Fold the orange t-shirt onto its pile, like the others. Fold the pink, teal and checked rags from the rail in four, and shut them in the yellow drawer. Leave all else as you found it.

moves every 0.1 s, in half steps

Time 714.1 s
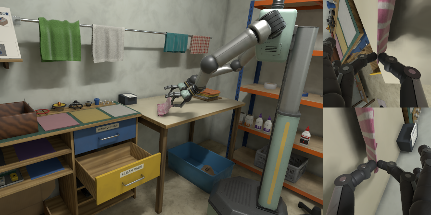C517 R530607693422562499438422499000t500490644i523578645m500507645r477578645e658536693 L531606628422562509563578501000t500511644i523422645m500493645r477422645e569524543

R535528499 L537526499
R535526499 L536526497
R535528499 L537528499
R535526499 L537528499
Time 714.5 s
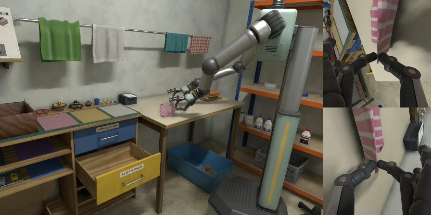C517 R537614693422562499438422499000t500490644i523578645m500507645r477578645e664538693 L538612628422562509562578501000t500511644i523422645m500493645r477422645e571527546

R537528499 L537528499
R537526499 L535526499
R537526499 L537526499
R538524500 L539524498
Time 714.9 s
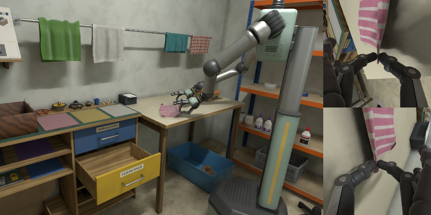C517 R544619693422562499438422499000t500490644i523578645m500507645r477578645e669540693 L545617628422562509563578501000t500511644i523422645m500493645r477422645e575530550

R537522499 L539522498
R537520499 L537520499498498501500
R533516500 L532516498
R526512499 L528512498
